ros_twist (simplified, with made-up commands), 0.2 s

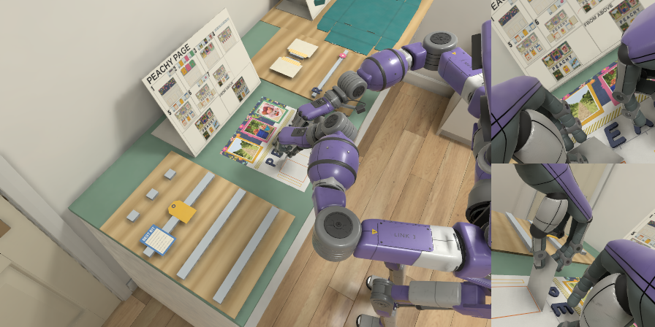R 559 -100 59, 17 42 -89, 69 59 41, 10, tips 15 29 125, 16 64 125, 6 43 75, -10 40 66. L 578 -14 73, 13 4 -99, -99 3 -13, 12, tips 15 -33 124, 24 -60 126, 6 -60 125, -10 -41 63. Base. Camera 427 630 947, 23 -52 -82, -91 -41 0

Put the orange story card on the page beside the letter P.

right_twist: {linear: {x: 0.000, y: 0.000, z: 0.000}, angular: {x: 0.00, y: 0.00, z: 0.00}}
right_gripper: {position: 0.009}
right_thumb: {thumb_x: 0.000, thumb_y: 0.000, thumb_z: 0.000}
right_index: {index_x: 0.000, index_y: 0.000, index_z: 0.000}
right_middle: {middle_x: 0.000, middle_y: 0.000, middle_z: 0.000}
right_ring: {ring_x: 0.000, ring_y: 0.000, ring_z: 0.000}
left_twist: {linear: {x: 0.000, y: -0.001, z: -0.003}, angular: {x: 0.00, y: 0.00, z: 0.00}}
left_gripper: {position: 0.016}
left_thumb: {thumb_x: 0.000, thumb_y: 0.000, thumb_z: 0.000}
left_index: {index_x: -0.005, index_y: -0.001, index_z: 0.000}
left_middle: {middle_x: 0.000, middle_y: 0.000, middle_z: 0.000}
left_ring: {ring_x: 0.000, ring_y: 0.000, ring_z: 0.000}
cmd_vel: {linear: {x: 0.000, y: 0.000}, angular: {z: 0.00}}
